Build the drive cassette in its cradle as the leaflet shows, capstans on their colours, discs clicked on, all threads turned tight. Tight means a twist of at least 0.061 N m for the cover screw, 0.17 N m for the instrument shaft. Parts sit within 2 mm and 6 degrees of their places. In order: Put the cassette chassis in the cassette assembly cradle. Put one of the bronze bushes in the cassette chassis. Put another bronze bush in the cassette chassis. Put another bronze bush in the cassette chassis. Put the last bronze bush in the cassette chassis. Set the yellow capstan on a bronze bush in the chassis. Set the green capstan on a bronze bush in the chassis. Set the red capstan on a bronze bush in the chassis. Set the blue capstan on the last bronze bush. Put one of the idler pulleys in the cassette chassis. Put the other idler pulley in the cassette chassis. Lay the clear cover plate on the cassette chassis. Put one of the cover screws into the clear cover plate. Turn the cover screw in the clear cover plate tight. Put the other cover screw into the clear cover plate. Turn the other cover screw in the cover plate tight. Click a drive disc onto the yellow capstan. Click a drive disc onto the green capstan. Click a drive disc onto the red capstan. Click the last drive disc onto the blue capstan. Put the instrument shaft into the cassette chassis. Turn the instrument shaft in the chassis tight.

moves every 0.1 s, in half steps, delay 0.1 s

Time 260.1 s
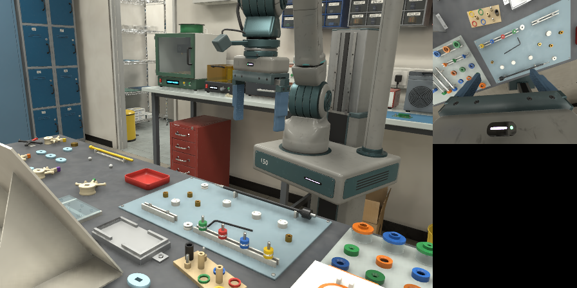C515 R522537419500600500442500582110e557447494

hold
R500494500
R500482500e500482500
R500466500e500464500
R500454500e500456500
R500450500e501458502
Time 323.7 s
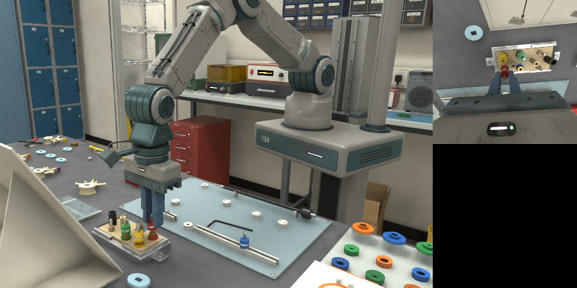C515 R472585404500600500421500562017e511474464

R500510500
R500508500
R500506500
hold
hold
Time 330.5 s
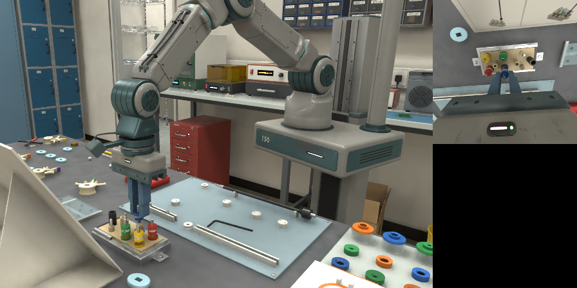C515 R464583410500600500421500562017e508474468

R499508503
R501508502
R500508500
R500508500
R500508500
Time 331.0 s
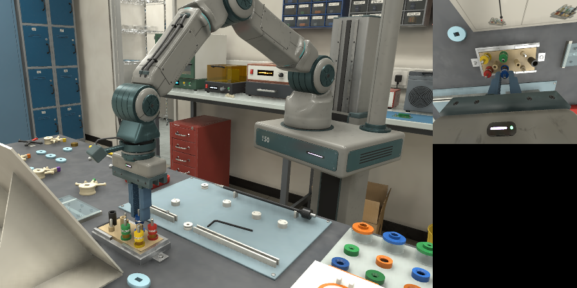C515 R464585410500600500421500562017e507475468

R500508500
R500506500
hold
hold
R500502500500500500515
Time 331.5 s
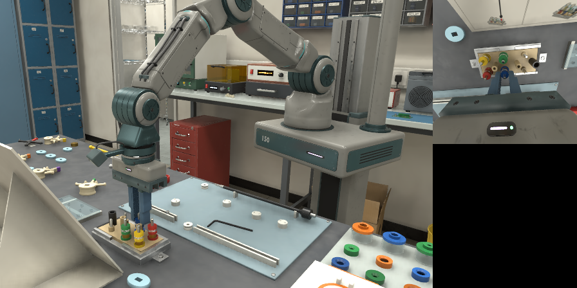C515 R464587410500600500421500562017e507476467

hold
hold
hold
R501488502
R503468501500502500500
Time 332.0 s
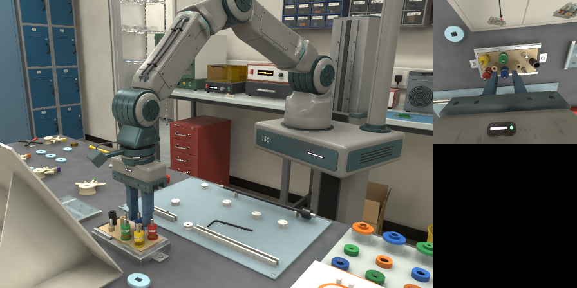C515 R464587410500600500421500562032e507476467

R513462507500512500500
R528476514502526499500
R539494520500534500500
R544506521500536500500
R545512523500538500500
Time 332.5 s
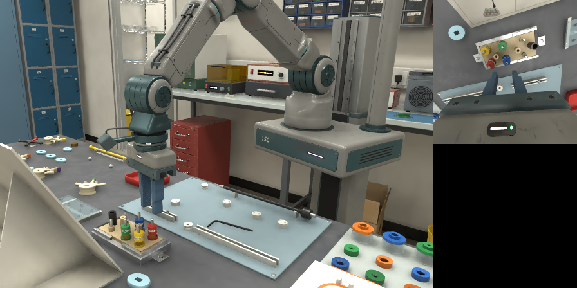C515 R471581413499600500435500576032e511468469

R544514521500538500500
R546514520499538498500
R544514521499538498500
R539516520500538500500
R529516516500536500500
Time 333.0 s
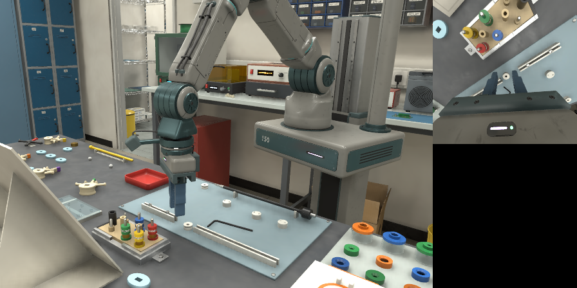C515 R483585419500600500467500594032e519462467

R519514510502530499500
R509512504502522499500
R503508501500514500500
hold
hold
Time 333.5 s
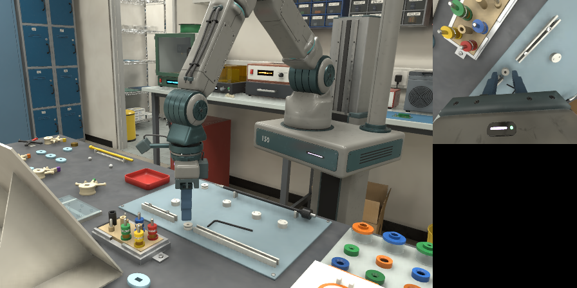C515 R487588421500600500489500599032e522461464

hold
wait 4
R500516500e488510500
R499530503
R498536501
R498530501
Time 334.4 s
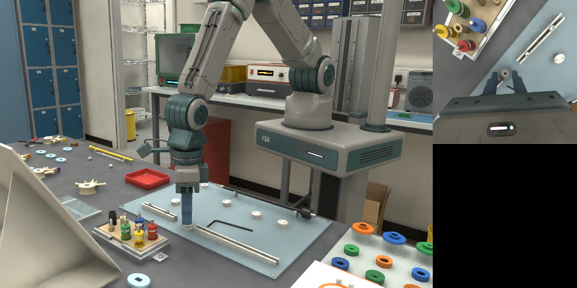C515 R487592421500600500488500599032e520463464

R500518500
hold
hold
hold
hold
R501500502500500500468
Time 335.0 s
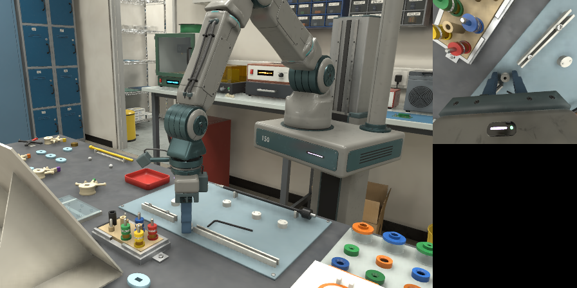C515 R487596421500600500488500599032e519466462

hold
hold
hold
R500490500
R500472500
R489452497500494500500
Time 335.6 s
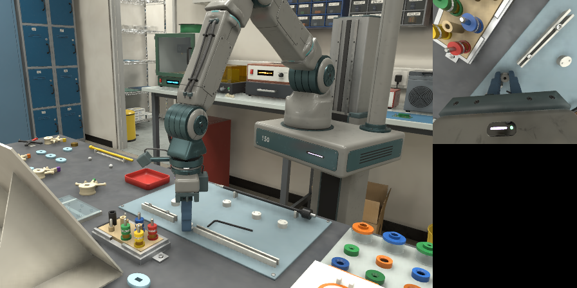C515 R487595421500600500488500599018e519466463

R470440492500486500500
R451446486500476500500
R441464481500470500500
R433478478502466499500
R432480477500466500500
